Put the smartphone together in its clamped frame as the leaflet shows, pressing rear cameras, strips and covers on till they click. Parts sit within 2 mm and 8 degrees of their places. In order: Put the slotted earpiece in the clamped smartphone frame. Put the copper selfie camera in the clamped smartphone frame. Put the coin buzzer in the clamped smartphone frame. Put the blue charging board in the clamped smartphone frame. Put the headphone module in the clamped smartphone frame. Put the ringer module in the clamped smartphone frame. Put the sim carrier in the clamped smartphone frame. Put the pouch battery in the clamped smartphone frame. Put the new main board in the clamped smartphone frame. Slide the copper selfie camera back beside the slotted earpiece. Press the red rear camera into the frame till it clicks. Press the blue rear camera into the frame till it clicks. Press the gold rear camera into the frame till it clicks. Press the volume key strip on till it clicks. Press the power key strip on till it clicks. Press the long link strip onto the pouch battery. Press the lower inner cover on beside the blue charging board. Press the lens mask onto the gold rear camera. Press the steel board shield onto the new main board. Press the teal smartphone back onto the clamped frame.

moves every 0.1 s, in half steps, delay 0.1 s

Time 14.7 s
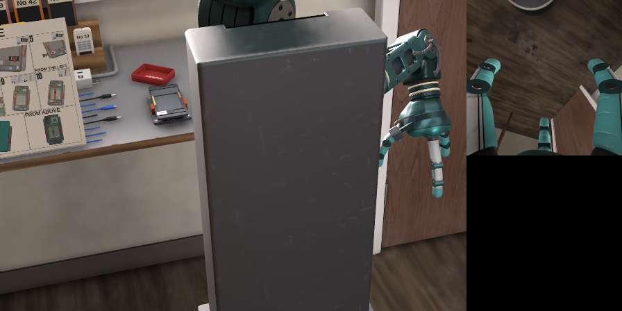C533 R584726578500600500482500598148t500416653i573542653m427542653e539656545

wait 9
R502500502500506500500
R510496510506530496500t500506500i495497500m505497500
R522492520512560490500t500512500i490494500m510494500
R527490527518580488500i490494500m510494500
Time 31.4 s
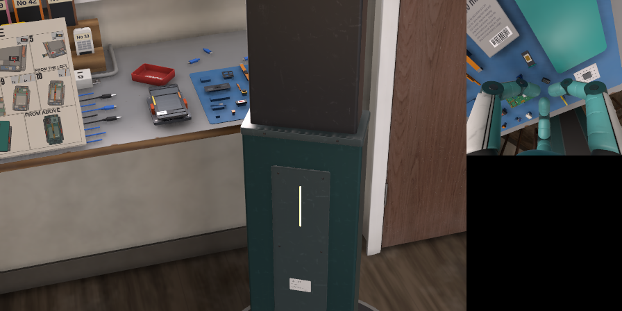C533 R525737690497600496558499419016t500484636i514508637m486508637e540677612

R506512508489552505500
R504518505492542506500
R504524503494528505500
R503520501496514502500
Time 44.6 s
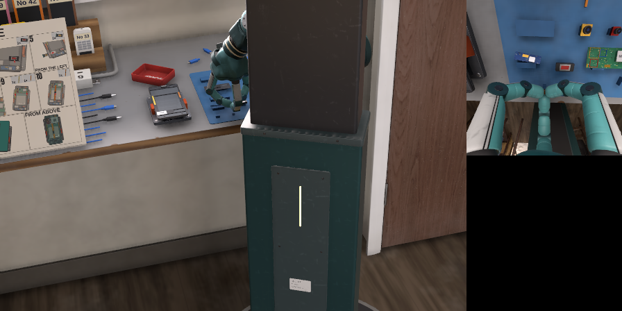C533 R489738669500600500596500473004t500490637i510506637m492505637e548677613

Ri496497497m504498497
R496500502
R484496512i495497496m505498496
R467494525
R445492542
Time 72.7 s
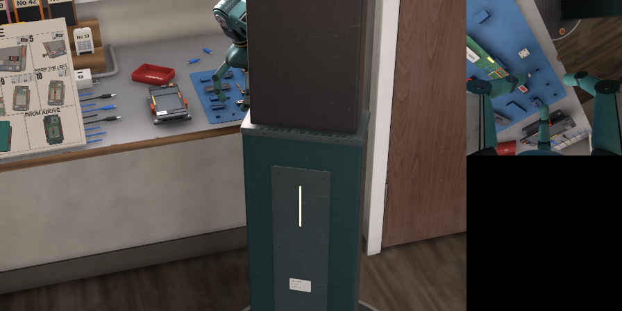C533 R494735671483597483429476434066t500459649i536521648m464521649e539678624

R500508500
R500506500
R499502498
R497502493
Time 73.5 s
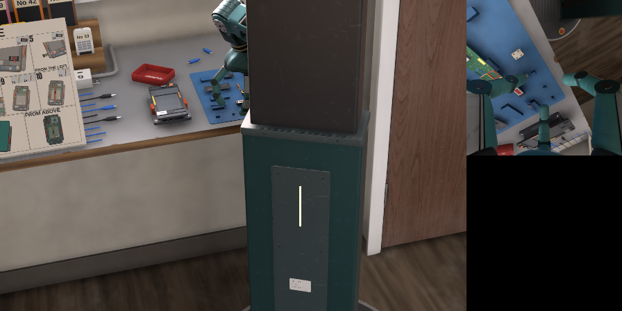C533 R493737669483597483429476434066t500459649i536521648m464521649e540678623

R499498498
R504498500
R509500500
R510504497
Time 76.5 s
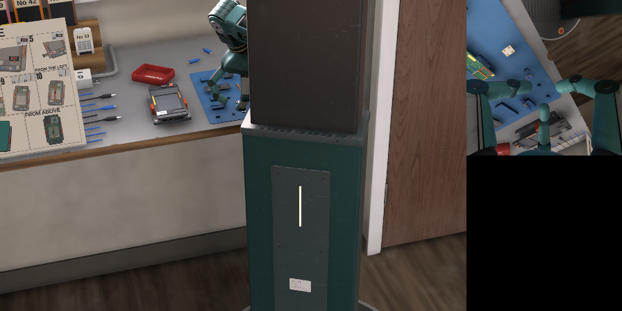C533 R491736667483597484428477434039t500471637i523513637m476514637e540678623

R506498508509500491500t500503500i496497500m505497500
R506498508509500491500t500506500i495497500m505497500
R508500507507500492500t500510500
R508500507507500492500t500502499i496498498m504498498
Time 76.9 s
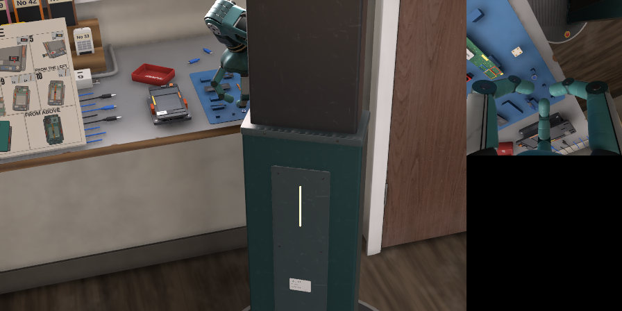C533 R493736669489599490427486433024t500475637i515509637m484509637e539678624

R506500508507500492500t500507495i488493491m512493491
R505500506507500492500t500503500i499500500m501500500
R505500506505500493500t500504499i496498498m504498498
R504500505504500494500t500508496i492495494m509495494
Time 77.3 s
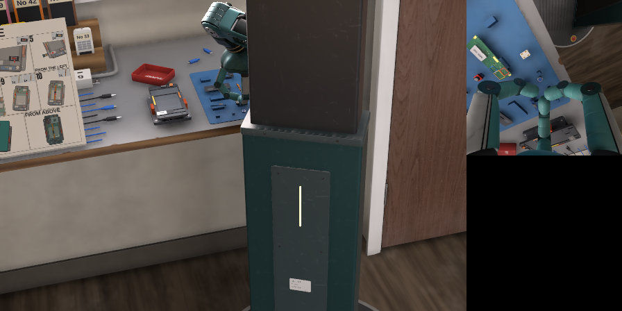C533 R494736671496600496427494432008t500483635i509505633m491505633e538678624

R504500505505500496500t500499501i503502502m497502502
R504500503505500496500t500499503i506503504m494503504
R504500503505500496500t500497504
hold
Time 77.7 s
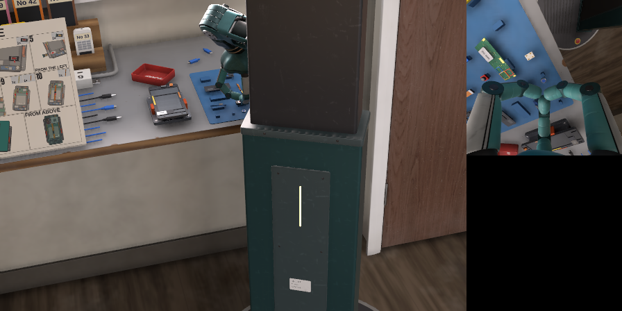C533 R495736672499600499426499432011t500484636i511506635m489506635e538678624

R501500502
hold
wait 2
R501512497500486500500
R503526496500474500500
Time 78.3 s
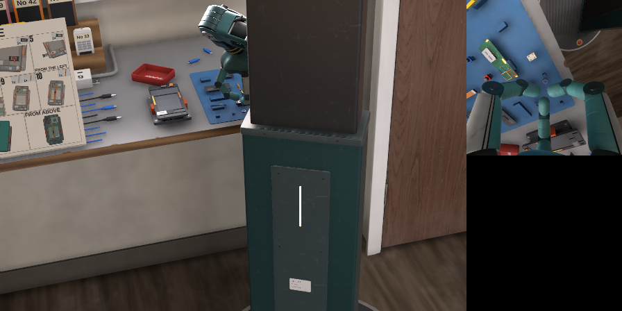C533 R495736672500600500427500432014t500485636i513507636m487508637e539678624

R505532496500476500500
R504528498500482500500
R502522499
R500516500
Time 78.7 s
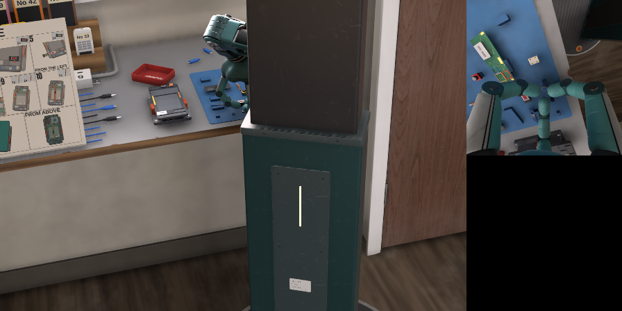C533 R496741671500600500438500421014t500485636i513507636m487508637e541678623

hold
R500504500
hold
hold
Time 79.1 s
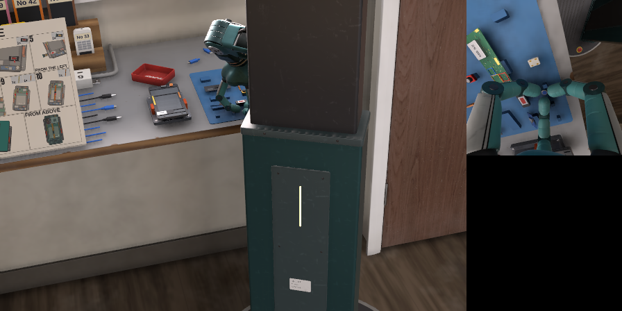C533 R496743671500600500439500421014t500485636i513507636m487508637e541678623

hold
Rt500505500i496498500m505497500
hold
Rt500505500i496497500
Rt500505500i495497500m505497500
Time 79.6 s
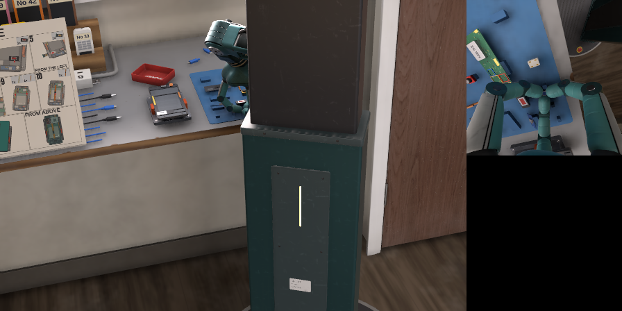C533 R496744671500600500439500421006t500489636i510506637m490506637e541678623

Rt500500499i498499499m502499499
Rt500502498i496498496m504498496
R500500500t500502497i495497495m505497495
R500496500m504498496
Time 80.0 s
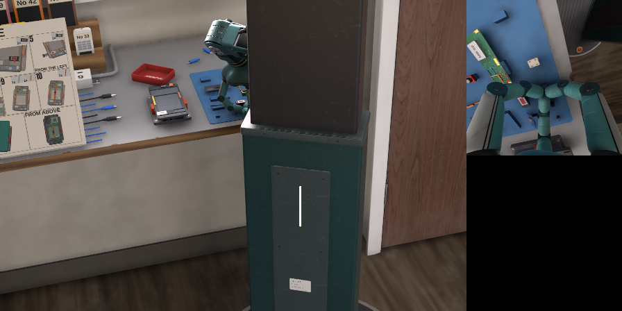C533 R496743671500600500439500421005t500489636i510505637m491505637e541678623

R500492500
R500490500
R500488500
R500486500t500502499i497498498m503498498
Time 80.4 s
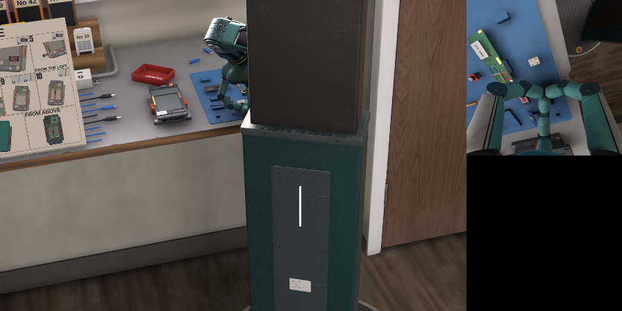C533 R496741671500600500439500421005t500489636i509505637m491505636e541678623

R500490500
hold
hold
hold
R480494496t500503498i496497496m504498497
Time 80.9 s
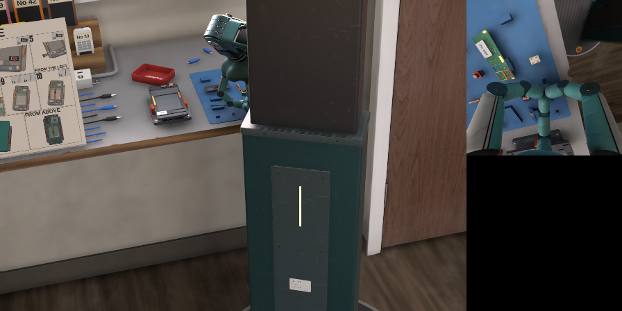C533 R496740671500600500439500421005t500489636i509505637m491505636e541678623

R456490492
R429488485
R409490482
R392488479
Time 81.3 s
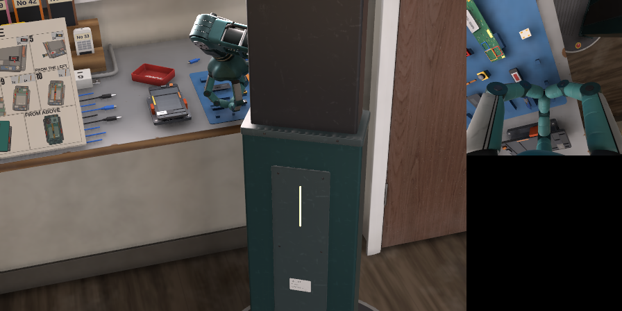C533 R483738669500600500439500421005t500489636i510506636m491505636e532678627

R386486475500500500500m505497497
R386486475m504497497
R390488475
R403488478i495496496m505497496
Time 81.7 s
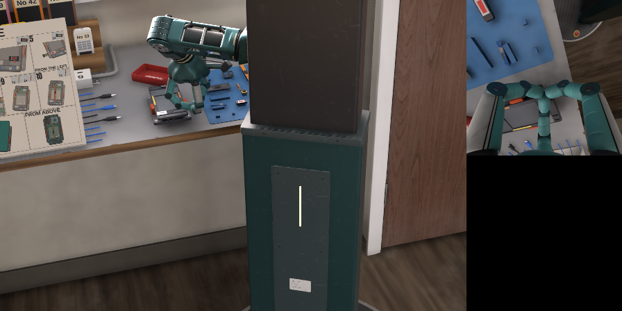C533 R462736664501600501439501421005t500489636i510506636m491505636e516675631

R421492483t500504497i494496496
R448500489t500505497i493496495m506496495
R470506492
R488506497
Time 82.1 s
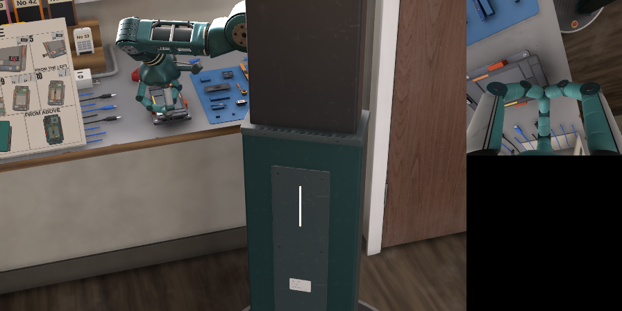C533 R446735661501600500439501421005t500489636i510505636m491505636e499668633

hold
hold
hold
R500506500
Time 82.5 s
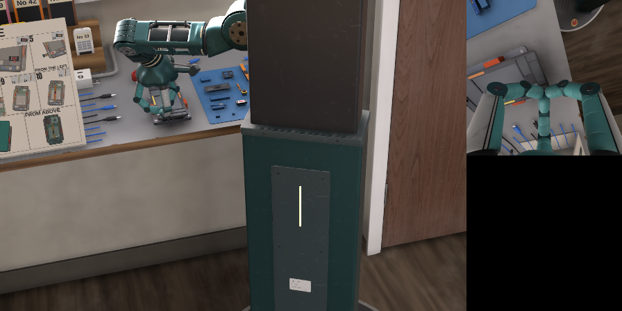C533 R446735661500600500439500421005t500489636i510505636m491505636e499667633

R499512503
R499510503
R501506502
hold
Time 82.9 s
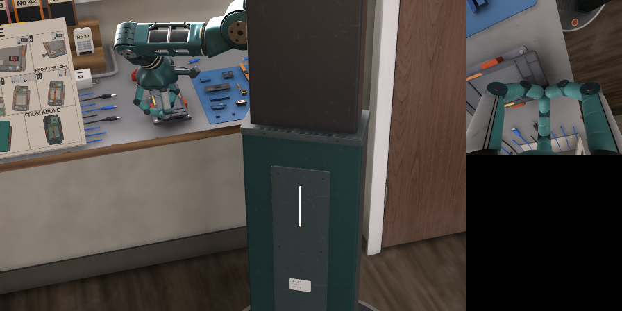C533 R446737661500600500439500421005t500489636i510505636m491505636e498667633

R503502501
R501502502
R498504501
R497504499
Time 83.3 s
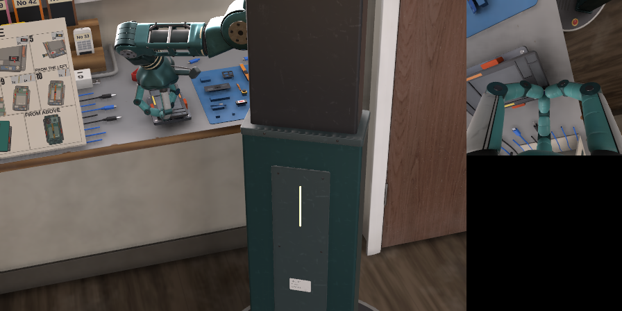C533 R446737661500600500439500421005t500489636i510506636m491505636e498667633

hold
R500504496
hold
R504504498
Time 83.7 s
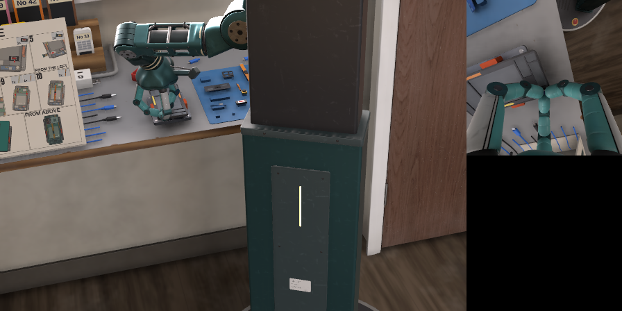C533 R446737661500600501439500421005t500489636i510506636m491505636e498667633

R504504500
hold
Rt500503498i495496496m505497497
Rt500501499i498499499m502499499
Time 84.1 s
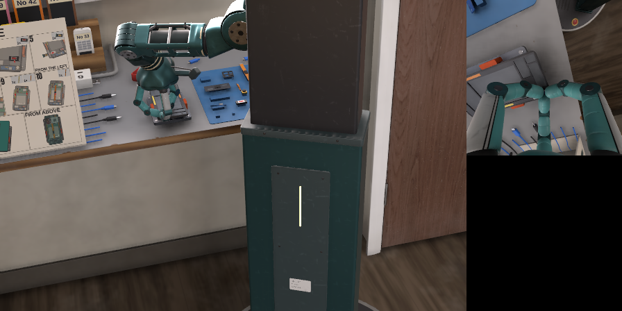C533 R446738661500600500439500421004t500490636i509505636m491505636e498667633

Rt500499500i501500500m499500500
Rt500498500i501501500m499501500
Rt500497500i502501500m498501500
Rt500497500i503502500m497502500
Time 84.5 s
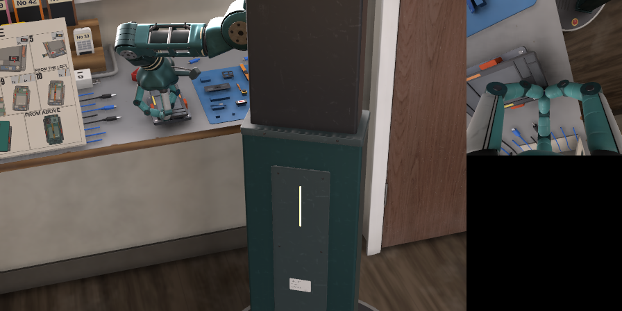C533 R446738661500600500439500421006t500488636i510506636m491505636e498667633

R500502500i503502501
Rt500498500i503502501m497502501
hold
R500500500i502501501
R500498500t500499501
R500488500t500500501m498501501
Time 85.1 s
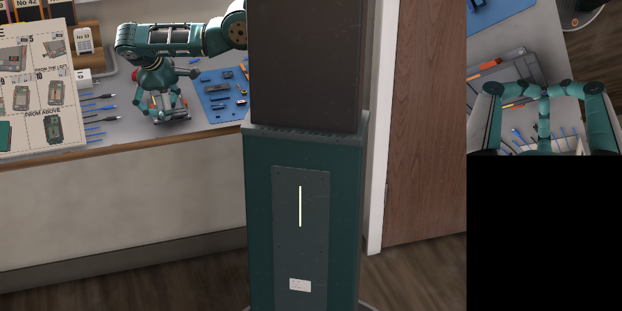C533 R446738661500600500439500421012t500486635i513507636m488507636e498667633

R500476500t500501500m499500501
R500470500t500501500i499500500
R500472500
R500482500
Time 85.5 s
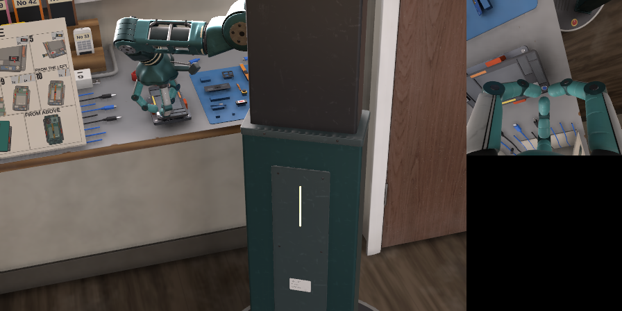C533 R446734661500600500439500421013t500486636i514508637m487508637e499668633

hold
Rt500499500
hold
R504500503498500501500
R519500511494504501500
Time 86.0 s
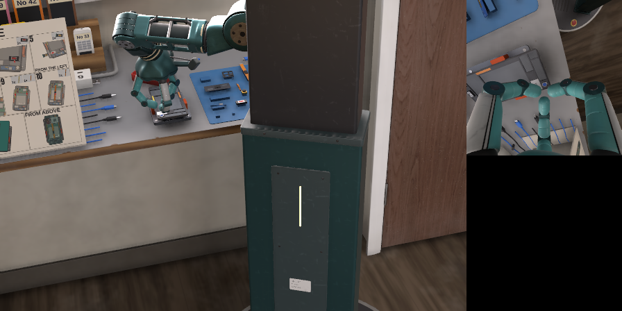C533 R446731661500600500439500421013t500485636i513507636m487507637e500668633

R539500521487512502500
R566502535480520501500
R585502548475524499500
R599504554470528497500
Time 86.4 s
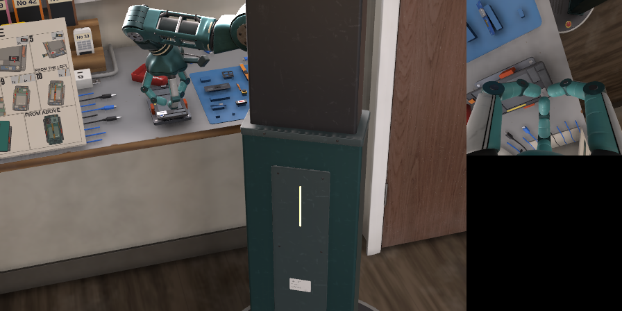C533 R456732666499599489431492428013t500485636i513507636m487507637e507671637

R602504555469528495500
R593504551473526495500
R577504541477522493500
R551508529484514494500
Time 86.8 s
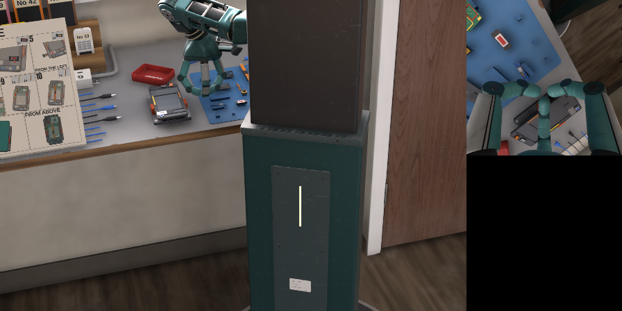C533 R474732676497596471420481444013t500485636i513507636m487507637e514672643

R528514517491508495500
R512512507
hold
hold
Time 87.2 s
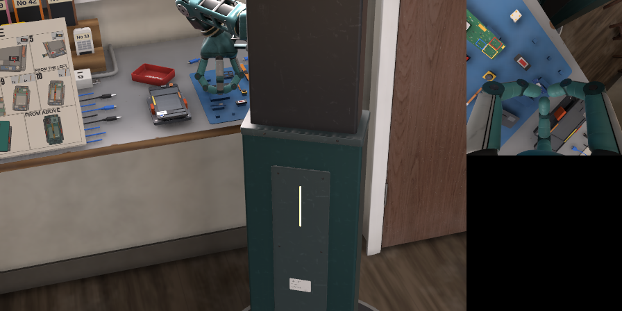C533 R482734680497593463415478452013t500485636i513507636m487507637e516672646

hold
R500512500499498498500
R500526500500496496500
R500530500500496496500
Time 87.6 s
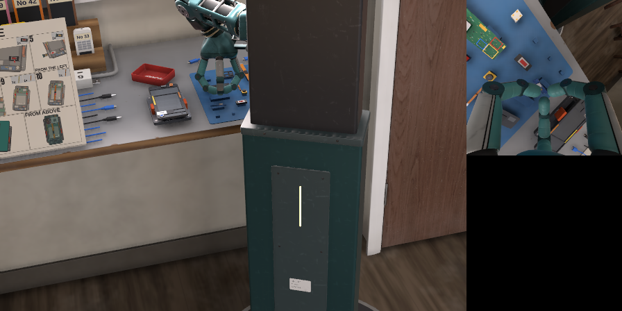C533 R482736679499593463415479451013t500485636i513507636m487507637e515671647

R500528500500498496500
R500522500
R499514498
R500508500
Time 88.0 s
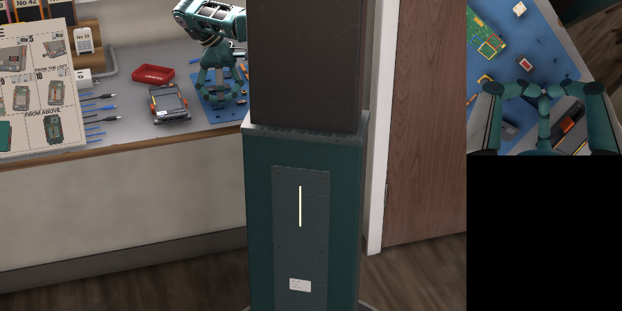C533 R482741679502593463416481450013t500485636i513507636m487507637e513670648

hold
hold
Rt500503500i498499500m503498499
Rt500505500i496497500m505497499
Rm505497500
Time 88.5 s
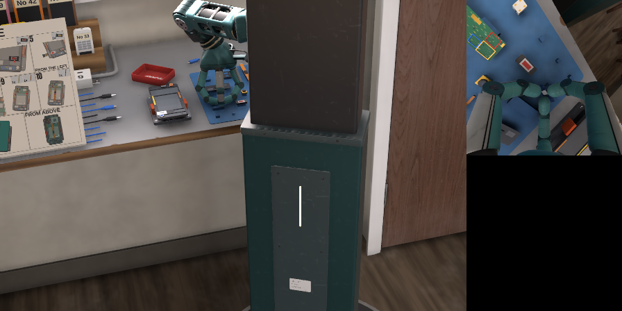C533 R482742679502593463416481450011t500486636i512507637m488507637e513670648

Rt500504500i496497500m504498500
Rt500504500i495497500m504498500
Rt500501499i497499498m502499498
Rt500503497i495497496m505497495
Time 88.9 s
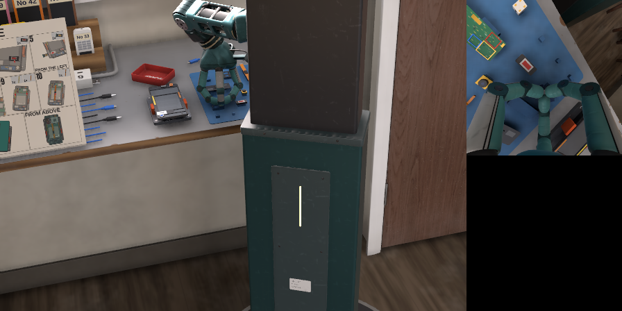C533 R482742680502593463416481450005t500490637i509505638m491505638e513670648

Ri495497495
Rt500502497i496498496m504498496
R500498500t500502498
R500494500
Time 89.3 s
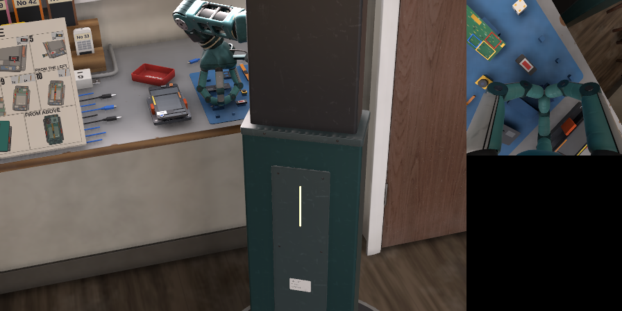C533 R482742679502593463416481450005t500489636i509505637m491505637e513670648

R500490500
R500486500
R500486500
R500488500
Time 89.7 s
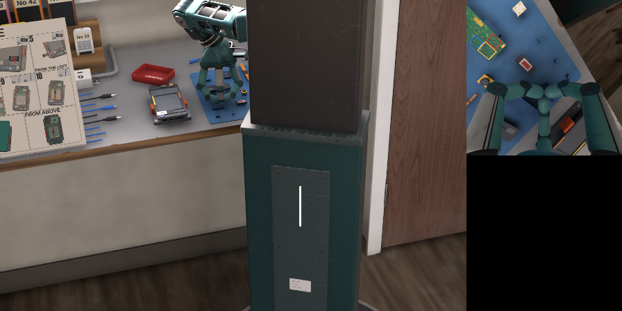C533 R482740679502593463416481450005t500489636i509505636m491505636e514671648

hold
Rt500503498
hold
hold
R486494489505496502500t500504497i494496496m507496495
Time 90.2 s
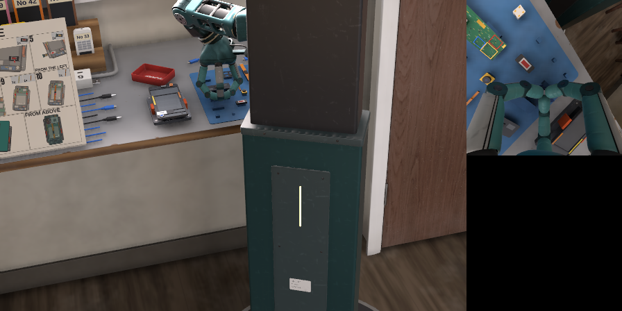C533 R482739679502593463416481450005t500489636i509505636m491505636e514671648

R470488479512494503500t500505497i493496495
R450486466521492503500m507496494
R435486456527490505500
R424486448529486506500
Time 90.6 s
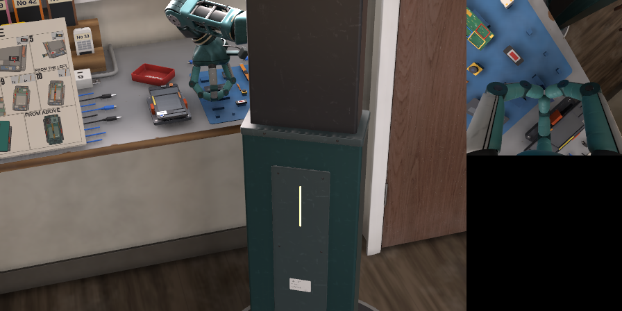C533 R476737676502596471418485445005t500489636i509505636m491505636e513672643

R423486446529486506500
R431490453526488503500
R444494462521490503500
R462502476514492502500
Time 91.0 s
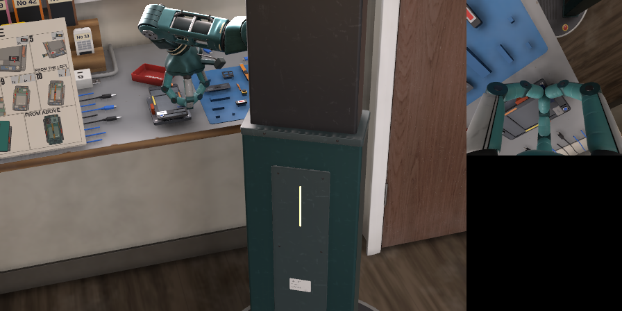C533 R459734665500600494425497434005t500489636i509505636m491505636e507671634

R478506486509496500500
R492506493
hold
R500500500499500503500
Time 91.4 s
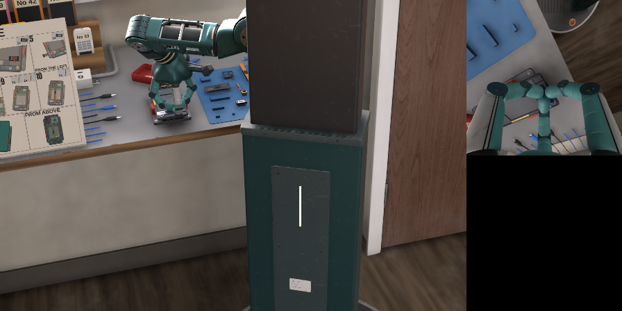C533 R455735662501600500426501432005t500489636i509505636m491505636e505670633

hold
hold
R501508502
R502514504499500498500
